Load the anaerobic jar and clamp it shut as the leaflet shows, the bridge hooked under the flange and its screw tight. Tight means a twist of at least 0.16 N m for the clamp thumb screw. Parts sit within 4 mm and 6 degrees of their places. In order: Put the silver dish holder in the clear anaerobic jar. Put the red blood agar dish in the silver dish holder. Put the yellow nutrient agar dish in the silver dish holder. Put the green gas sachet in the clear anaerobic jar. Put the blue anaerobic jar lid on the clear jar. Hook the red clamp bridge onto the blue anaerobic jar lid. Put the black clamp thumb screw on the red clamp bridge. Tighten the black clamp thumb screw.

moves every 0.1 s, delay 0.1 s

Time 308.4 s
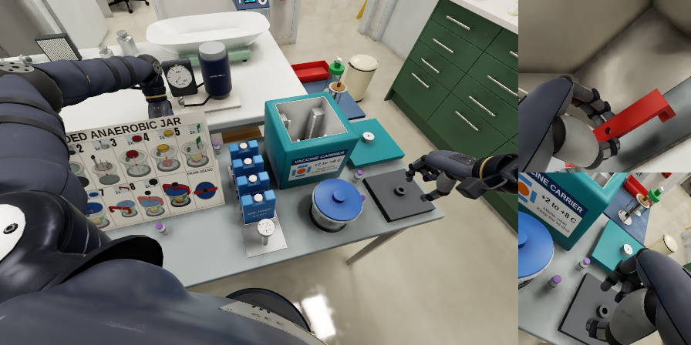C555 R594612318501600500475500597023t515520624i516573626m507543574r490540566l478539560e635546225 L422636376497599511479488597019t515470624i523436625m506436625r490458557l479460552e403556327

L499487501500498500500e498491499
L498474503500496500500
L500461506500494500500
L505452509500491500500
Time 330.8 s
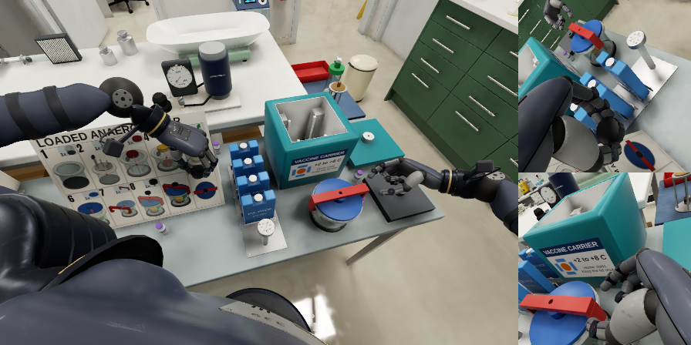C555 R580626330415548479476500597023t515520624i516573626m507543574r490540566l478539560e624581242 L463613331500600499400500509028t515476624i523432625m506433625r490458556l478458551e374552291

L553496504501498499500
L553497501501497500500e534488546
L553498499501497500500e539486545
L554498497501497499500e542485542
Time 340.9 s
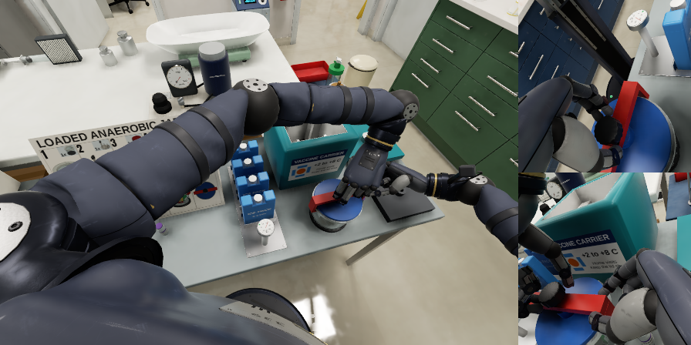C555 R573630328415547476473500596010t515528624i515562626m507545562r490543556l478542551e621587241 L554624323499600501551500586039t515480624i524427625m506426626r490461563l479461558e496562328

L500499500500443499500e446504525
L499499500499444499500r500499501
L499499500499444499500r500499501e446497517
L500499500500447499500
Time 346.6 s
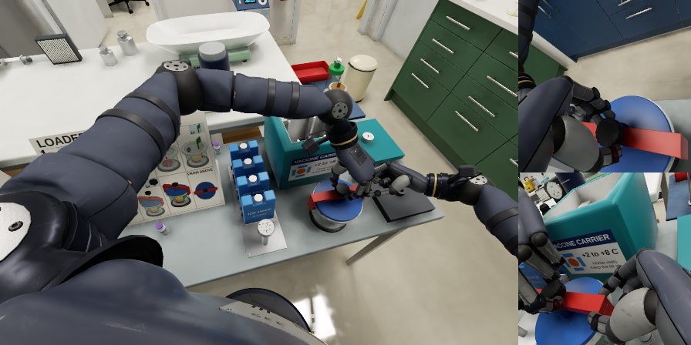C555 R573630328415547477473500596011t516527624i515562626m507545562r490543556l478542551e621587241 L555624323499600500427499568029t514478624i524435625m506435626r490457556l478458551e464564340

L500500499500556500500t501486497e554499483
L500499499500556500500t501484496
L500499500501557500500t500483496i499508498m500509497
L500500500501557501500t500482496i499509498e549489474
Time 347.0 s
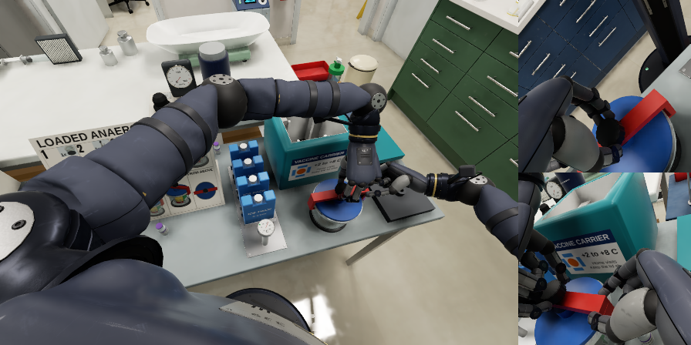C555 R573630328415547477473500596010t516528624i515562626m507545562r490543556l478542551e621587241 L554624323500600499510501599029t515478624i523435625m506435625r490457556l478458551e485565333

L500500500501557501500
L500499501501555501500
L501499501501538500500
L500499501502516500500
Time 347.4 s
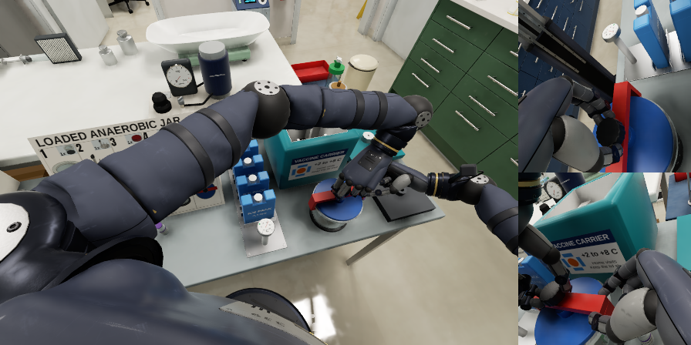C555 R573629328415547477473500596010t515528624i515562626m507545562r490543556l478542551e621587241 L554623323500600498574501568028t516478624i524434626m507435626r490457556l478458551e502561324

hold
Lt499484496i499508497
Lt499488497i499507498m499507497
hold
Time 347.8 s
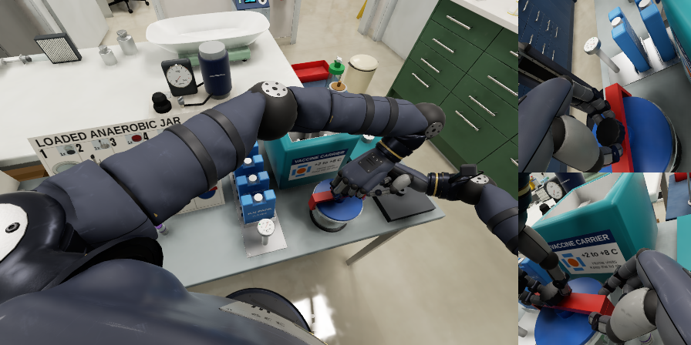C555 R573629328415547476473500596010t515528624i515562626m507545562r490543556l478542551e622587241 L554623323499600500587501548028t515478624i524434625m507435626r490457556l478458551e503560323

Lt499487497m500508497
R499500499 L501500499t500485497i499508498
R500500499500499500500 Lt500483496m500509496
Lt500482496i499509498
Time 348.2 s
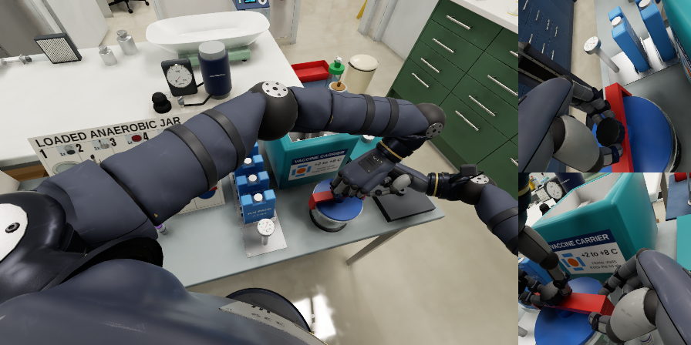C555 R573629328415547476473500596010t515528624i515562626m507545562r490543556l478542551e622587241 L554623323499600500587501549028t515478624i524434625m507435625r490457556l478458551e503560323

Lt500484497i499508498m499509497
R499500499 Lt499488498i499507499m499507498
Li499507498
Lt499493499i499504499m500505499
Lt500499500i500501500m500501500
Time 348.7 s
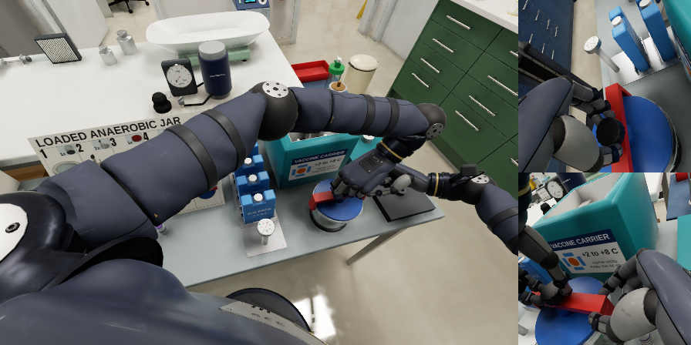C555 R574629328415547476473500596010t515528624i515562626m507545562r490543556l478542551e621587241 L554623323499600500587500549029t515478625i524434626m506434626r490457556l478458551e504560322

Lt500501500i500499500m500499500
Lt500502500i500498500m500498500
Lt500503499i500497499m500497499
Lt500504499i500494499m500494499r500501501l500501501
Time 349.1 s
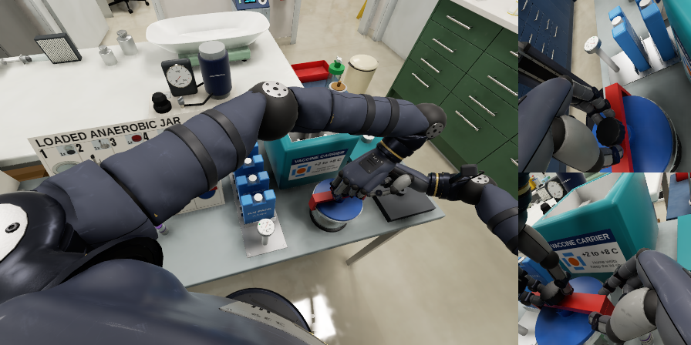C555 R574629328415547476473500596010t515528624i515562626m507545562r490543556l478542551e621587241 L555623323500600500587500549033t515480625i524432626m506432626r490457556l478458551e504560323

Lt500501500m500494500r500501502
Lt500499500m500496500r500502506l501502505
L500499500500492500500t500498500m500499500r500501504l501501504
L500499500500471500500t500498500r500503504e489502508
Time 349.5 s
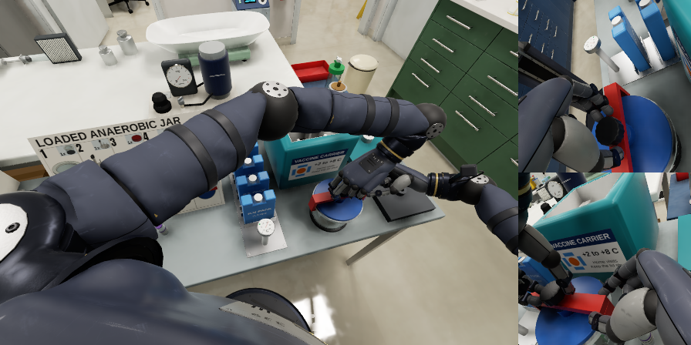C555 R573629328415547476473500596010t515528624i515562626m507545562r490543556l478542551e621587241 L555623323500600500587500549040t515482624i524427625m506426625r490458558l478460553e504560322

L499500500500452500500r500501505l500500502
L499500501500444500500e465507523
L499500501500443500500i499500500r500499503l500500502
L499500500500443499500e448508526
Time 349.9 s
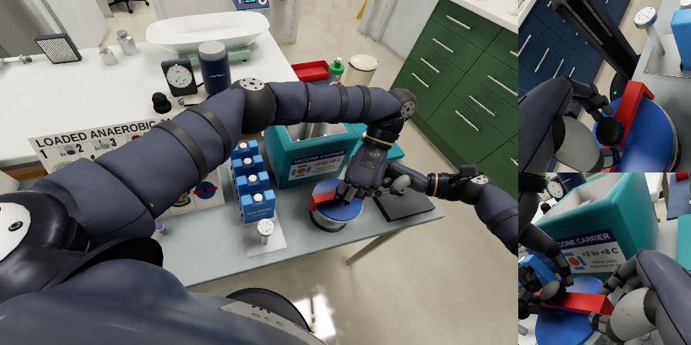C555 R573629328415547476473500596010t515528624i515562626m507545562r490543556l478542551e621587241 L555623323499600501536500593039t515480624i524426625m506426625r490460565l478460557e495563328

L499500499500443499500l501500502
L499499500500443499500e444502520
L500499500500445499500
L500498500500448499500e455489512
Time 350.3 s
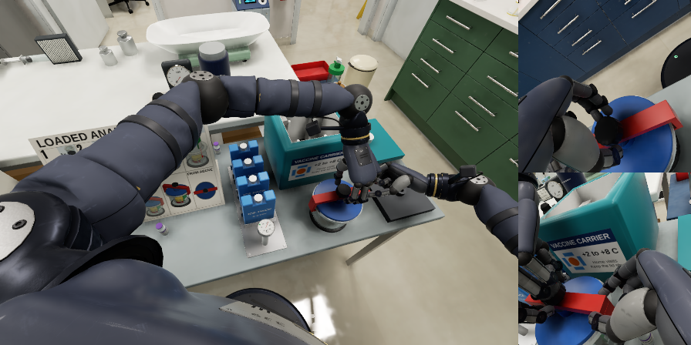C555 R573630328415547476473500596010t515528624i515562626m507545562r490543556l478542551e621587241 L555624323499600501465499594039t515480624i523426625m506426625r490460566l479460559e473565338

L500499499500452499500e465478509
L500499499500458499500
L500499499500464499500e485473504
L499500499500467499500
